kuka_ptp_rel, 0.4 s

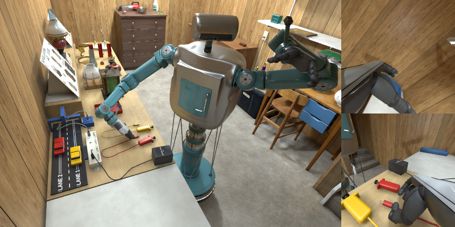R joints 46 38 -47 67 103 -84 -48, 418 -212 35, -54 19 -82, 34 94 0, 13, tips 17 27 107, 17 66 108, 6 44 75. L joints 34 109 24 129 63 -83 158, 410 422 658, 99 -14 -7, -13 -98 14, 96, tips 15 12 123, 21 -106 124, 4 -106 125. Torso joints 329. Base. Camera 1036 458 871, -67 -45 -59, -60 80 7

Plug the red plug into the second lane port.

R: PTP_REL {A1 -3.84, A2 0.93, A3 0.05, A4 3.21, A5 -0.59, A6 2.80, A7 -0.11}
